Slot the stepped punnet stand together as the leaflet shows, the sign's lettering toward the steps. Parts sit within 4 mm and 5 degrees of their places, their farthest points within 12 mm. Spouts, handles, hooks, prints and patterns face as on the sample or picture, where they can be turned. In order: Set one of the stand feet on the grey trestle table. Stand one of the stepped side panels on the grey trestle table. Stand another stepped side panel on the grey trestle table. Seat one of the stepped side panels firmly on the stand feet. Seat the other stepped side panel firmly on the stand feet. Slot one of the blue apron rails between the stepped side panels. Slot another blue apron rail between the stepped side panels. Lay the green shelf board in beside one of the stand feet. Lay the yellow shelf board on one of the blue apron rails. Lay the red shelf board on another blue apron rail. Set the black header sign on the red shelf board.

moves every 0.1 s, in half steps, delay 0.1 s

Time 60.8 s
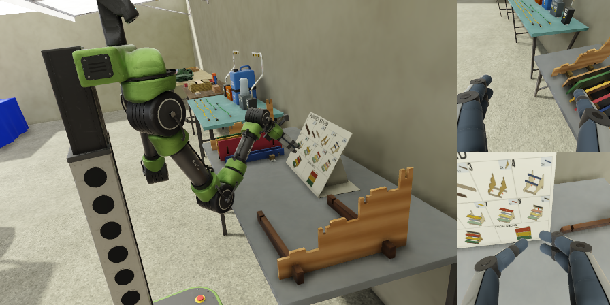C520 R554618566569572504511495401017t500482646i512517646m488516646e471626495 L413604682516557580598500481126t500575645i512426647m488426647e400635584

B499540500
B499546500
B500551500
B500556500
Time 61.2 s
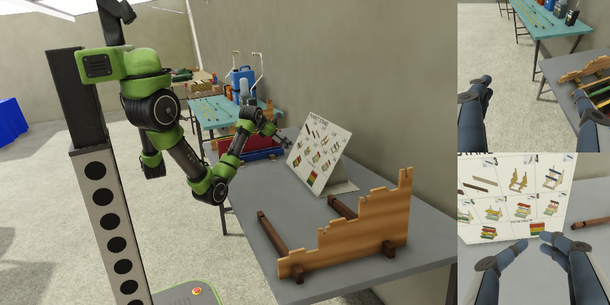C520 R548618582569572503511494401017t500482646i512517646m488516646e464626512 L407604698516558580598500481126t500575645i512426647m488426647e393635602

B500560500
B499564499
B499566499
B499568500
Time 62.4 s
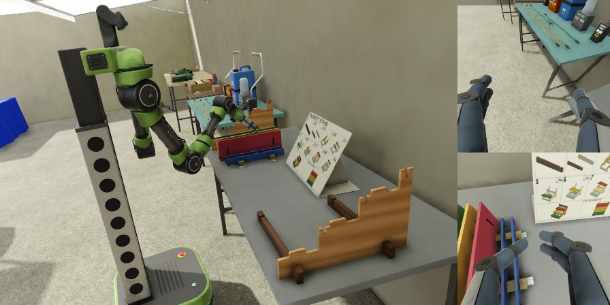C520 R518618657569572503511494401017t500482646i512517646m488516646e435626586 L378605773516558580598500480126t500575645i512426647m488426647e364635676

R501500496 B500546500
B500539500
B500533500
B499525500
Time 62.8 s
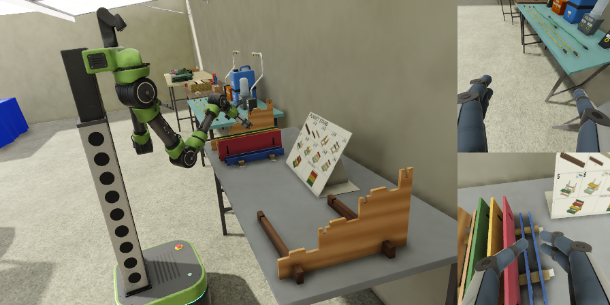C520 R512618674569572503511494401017t500482646i512517646m488516646e429627602 L372605790516558580598500480126t500575645i512426647m488426647e358635692

B499518500
B500510500
hold
hold
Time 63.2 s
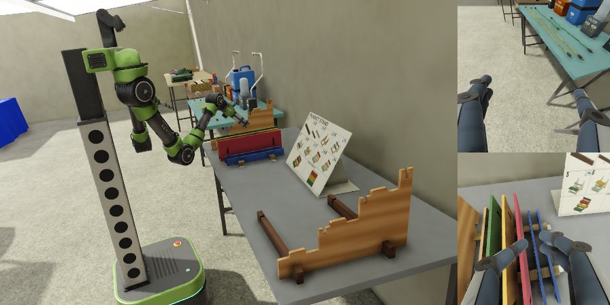C520 R510618680569572503511494401017t500482646i512517646m488516646e427627607 L369605796516558580598500480126t500575645i512426647m488426647e356635697

hold
hold
hold
hold
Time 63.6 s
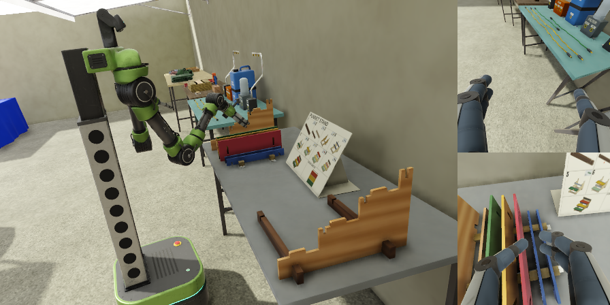C520 R510618680569572503511494401017t500482646i512517646m488516646e427626607 L369605796516558580598500480126t500575645i512426647m488426647e356635697

hold
hold
R496498514501500498500
R490496536
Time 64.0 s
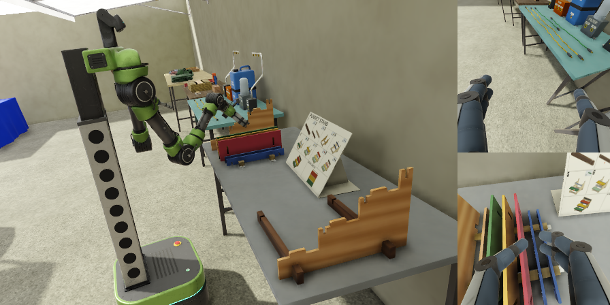C520 R510618680569572503511494401017t500482646i512517646m488516646e427626607 L369604796516558580598500480126t500575645i512426647m488426647e356635697

R484494565503498495500
R480492587505498494500
R476490609505498494500
R475488626
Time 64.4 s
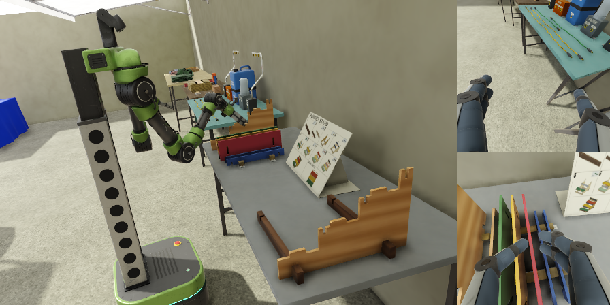C520 R507617693571570505511496401017t500482646i512517646m488516646e427624614 L369605796516558580598500480126t500575645i512426647m488426647e356635697

R474488637503500495500
R473488642503498495500
R473486642504494493500
R477484638505490490500
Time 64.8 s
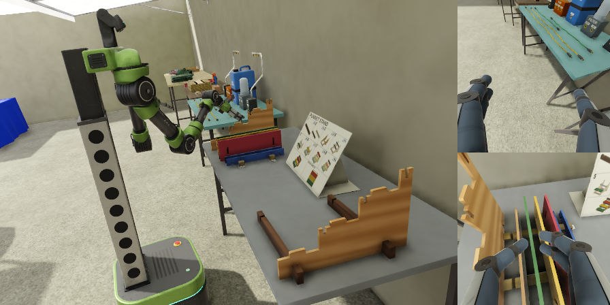C520 R504615714573568505511496401017t500482646i512517646m488516646e428615628 L369605796516558580598500480126t500575645i512426647m488426647e356635697

R490492633509486487500
R507504621509482487500
R532524593508484491500
R549538560507490494500
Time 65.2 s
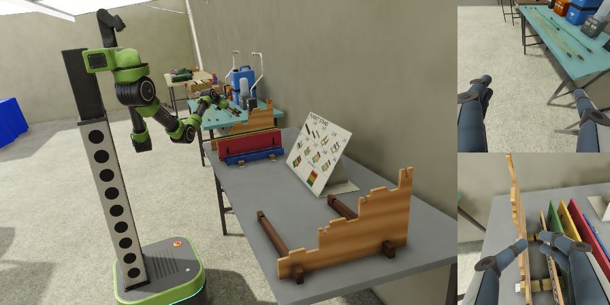C520 R502615736576563513518498402017t500482646i512517646m488516646e429606638 L369605796516558580598500480126t500575645i512426647m488426647e356635697

R553540530
R545532512
R528518502
R512508498
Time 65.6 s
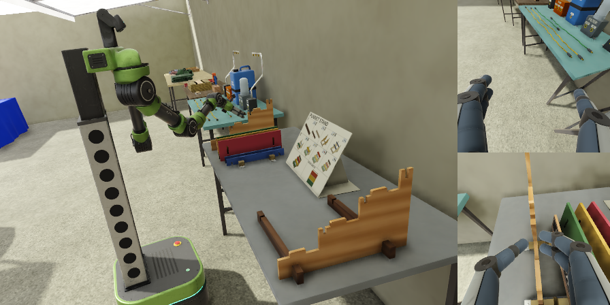C520 R511621743577562516521500402017t500482646i512517646m488516646e433602640 L369605796516558580598500480126t500575645i512426647m488426647e356635697

hold
hold
R512510498
R526518503
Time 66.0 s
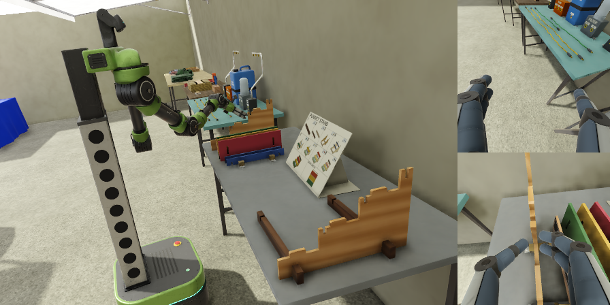C520 R512622743577561517521500402017t500482646i512517646m488516646e433602640 L369605796516558580598500480126t500575645i512426647m488426647e356635697

R535524504
R533522505500498500500
R520514503
hold
